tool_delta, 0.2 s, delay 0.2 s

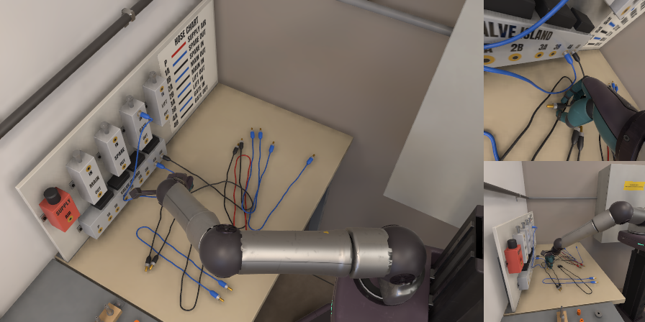R -201 1265 794, 0 100 0, -3 0 100, 8, tips 15 30 124, 15 63 125, 6 44 74, -10 41 66, -21 39 59. Base. Camera 1280, 0 80 59, 100 0 0

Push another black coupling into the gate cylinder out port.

R500499504500500500492t501509498i501491498m500500497r500500497l500500497 B500500500
